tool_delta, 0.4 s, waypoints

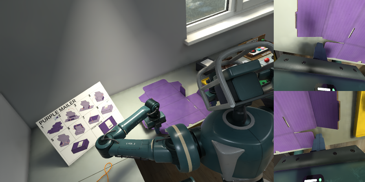R 312 879 859, 0 100 0, 92 0 39, 0. L -49 879 717, 1 100 1, 92 -1 39, 0. Base. Camera 1698, -12 61 78, 98 19 0

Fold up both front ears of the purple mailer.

R501497501500500500500 L500503501500500500501 B500500500
